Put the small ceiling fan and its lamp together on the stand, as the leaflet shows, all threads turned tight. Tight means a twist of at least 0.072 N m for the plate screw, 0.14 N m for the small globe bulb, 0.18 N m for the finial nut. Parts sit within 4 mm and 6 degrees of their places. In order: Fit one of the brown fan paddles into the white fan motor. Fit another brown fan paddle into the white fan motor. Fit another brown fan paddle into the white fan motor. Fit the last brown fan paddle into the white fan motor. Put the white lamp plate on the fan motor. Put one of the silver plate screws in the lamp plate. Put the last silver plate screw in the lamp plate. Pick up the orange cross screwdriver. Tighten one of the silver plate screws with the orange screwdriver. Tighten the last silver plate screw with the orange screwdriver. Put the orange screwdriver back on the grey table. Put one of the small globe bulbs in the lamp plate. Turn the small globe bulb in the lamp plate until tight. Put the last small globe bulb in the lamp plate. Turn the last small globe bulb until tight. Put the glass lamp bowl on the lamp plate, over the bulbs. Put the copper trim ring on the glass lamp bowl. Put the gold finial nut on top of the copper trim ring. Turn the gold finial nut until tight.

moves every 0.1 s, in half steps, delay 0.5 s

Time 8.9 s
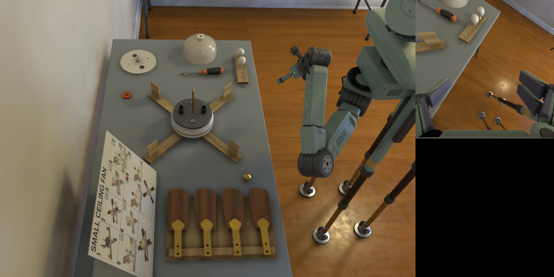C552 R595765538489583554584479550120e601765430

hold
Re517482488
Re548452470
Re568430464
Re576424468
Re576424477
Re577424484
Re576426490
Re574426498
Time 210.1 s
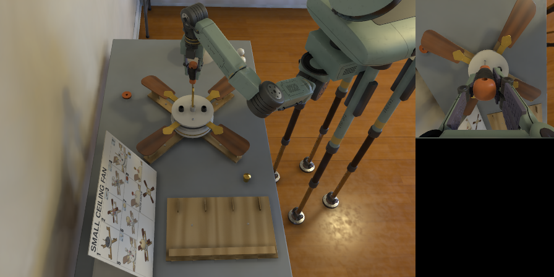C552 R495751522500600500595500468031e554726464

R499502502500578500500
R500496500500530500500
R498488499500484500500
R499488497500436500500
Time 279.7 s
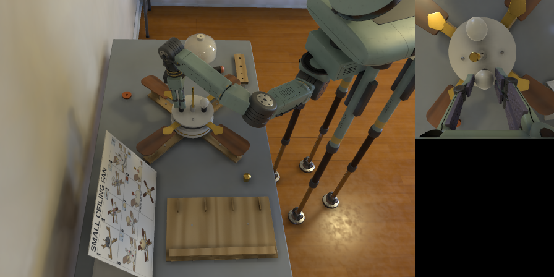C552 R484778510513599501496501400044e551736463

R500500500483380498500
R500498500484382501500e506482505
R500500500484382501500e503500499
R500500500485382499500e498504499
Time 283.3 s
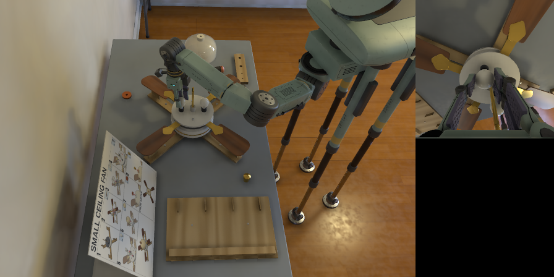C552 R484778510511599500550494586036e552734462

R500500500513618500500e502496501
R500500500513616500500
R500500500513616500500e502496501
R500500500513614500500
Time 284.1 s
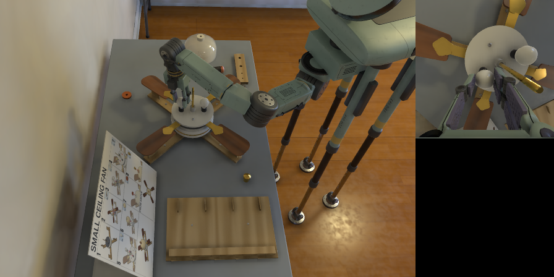C552 R484778510511599500584490447036e552735462

R501500498506544501500
hold
hold
hold
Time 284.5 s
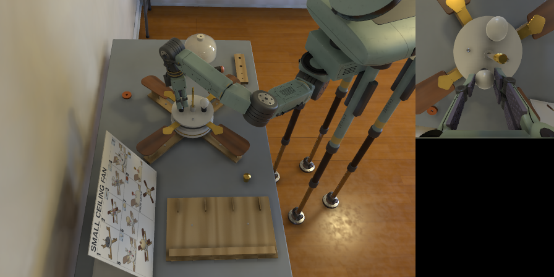C552 R484778510512599500519498402037e552734462

R500500500499486497509
R500500500496466494500
R500500500491432496500
R500500500487402498500e508470506
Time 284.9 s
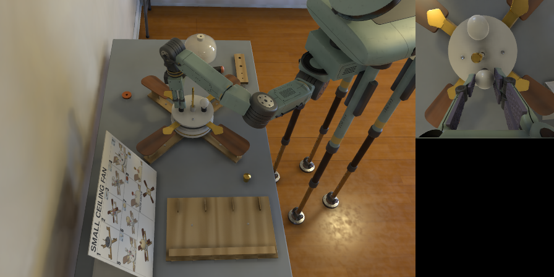C552 R484778510511599500492501400036e551736462

R500498500487388500500
R500498500487386500500
R500500500485384499500
R500500500483384498500
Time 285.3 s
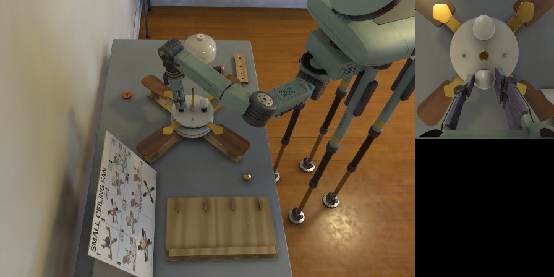C552 R484778510514599500509499400044e551735463

R500500500485386499500
R500500500485388499500e505488503
R501500498485384499500e501500498
R500500500485382499500e501502498
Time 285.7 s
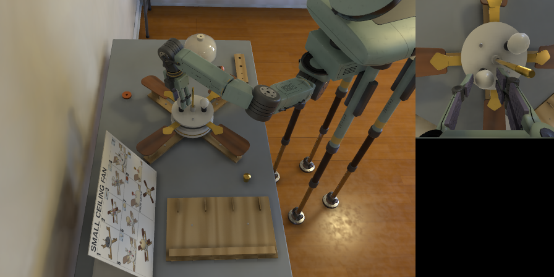C552 R484778510514599501579490439045e553729464

R500500500484382501500e499506497
R500498500483384498500e500502500
R500500500483384498500e498504499
R500500500485384499500e500498500
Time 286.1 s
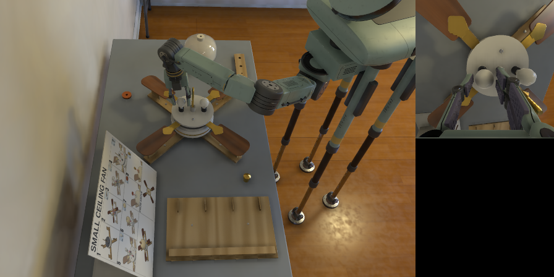C552 R484778510514599501597486518045e554724466

R500500500485386499500e501502498
R500500500485386499500e502498501
R500500500483384498500e500502500
R500500500483386498500e499498502
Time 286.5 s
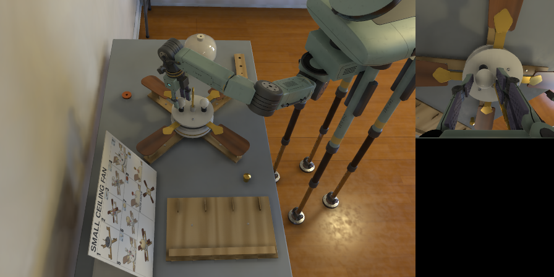C552 R484778510514599501549493587045e554725465

R500500500485384499500e498502499
R500500500485384499500e503498499
R500500500485386499500e501502498
R500500500485388499500e500498500
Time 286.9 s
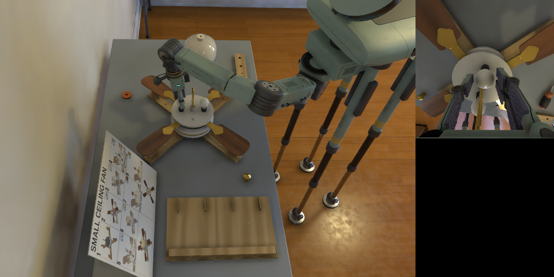C552 R484778510514599501458505591045e554725465

R500500500486404502500e504494500
R500500500489426504489e505504494
R500500500496470503500
R500500500504516502500
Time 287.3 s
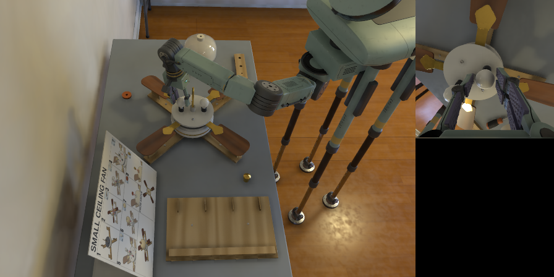C552 R484778510514599501408512538045e554725465

R502500501508564502500
R502500501511598501500e489534490
R502500501513616500500
R502500501513616500500
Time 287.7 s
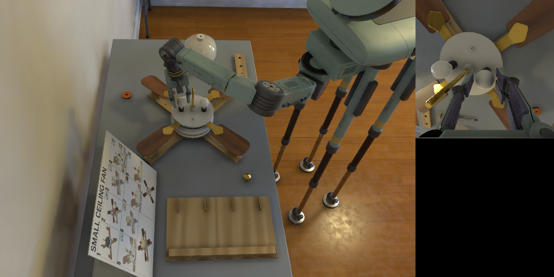C552 R484778510512599500404511476043e555725465

R502500501513618502500
R502500501513618502500e497514496
R502500501515618501500e501504498
R502500501515618501500
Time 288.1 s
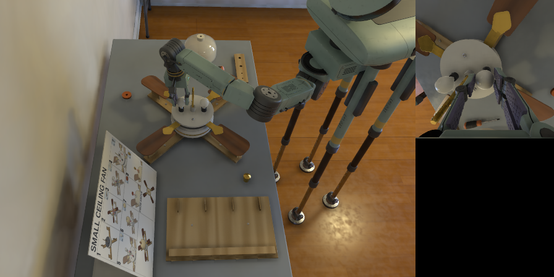C552 R484778510512599501408511537036e553731463

R502500501513616500500e503498499
R502500501513616500500
R502498501513618500500e501502498
R501500498516616499500e503496499
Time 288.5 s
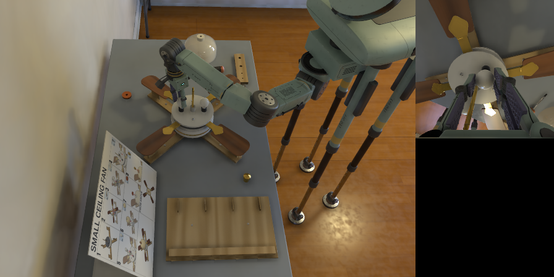C552 R484778510511599500457505590037e552734462

R501500498516618499500
R501500498513614500500e500498500
R500500500513616500500
R502500501513614500500e498504499
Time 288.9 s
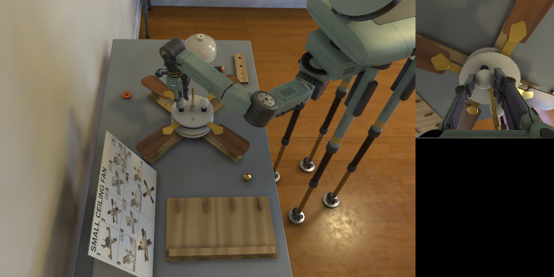C552 R484778510511599500539496592037e552735462

R500500500513618500500e502496501
R500500500513618500500
R500500500513616500500e499498502
R500500500513614500500e502494501
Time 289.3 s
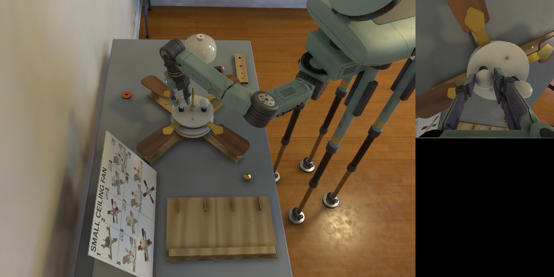C552 R484778510511599500595490530036e552735462

R500500500513614502500
R500500500513610502500e503498499
R500500500513596502500
R500498500511576501500
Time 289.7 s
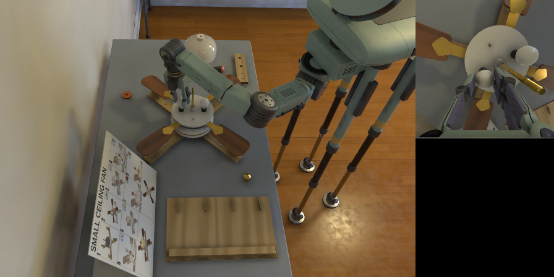C552 R484779510512599501585491448036e552736462

R501498498506544501500
R501500498502516501500
hold
hold
